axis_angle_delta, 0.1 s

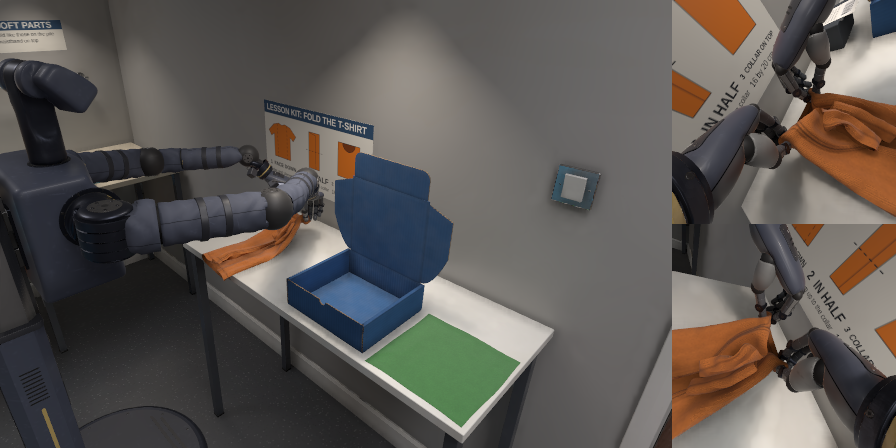R 720 -64 904, 8 7 -99, 73 67 11, 0, tips 17 47 121, 24 58 125, 5 55 125, -13 51 121, -28 53 109. L 730 47 906, 8 -7 -99, -74 66 -11, 0, tips 16 -47 121, 20 -60 125, 3 -54 123, -13 -53 122, -28 -54 109. Base. Camera -173 -1077 1549, 64 63 -44, 71 -71 1

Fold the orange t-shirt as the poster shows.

right position: -1.5 0.0 2.0; rotation: 0.75 -0.66 0.00 0.7; thumb: 0.2 2.3 -1.3; index: -0.4 -1.9 -0.8; middle: 0.0 -0.7 -0.3; ring: 0.0 0.0 0.0; little: 0.0 0.0 0.0
left position: -1.5 0.1 2.0; rotation: -0.88 -0.48 0.00 1.1; thumb: 0.3 -2.3 -1.3; index: 0.0 2.0 -0.8; middle: 0.1 0.6 -0.3; ring: 0.0 -0.1 0.0; little: 0.0 0.0 0.0
base: 0.0 0.0 0.0
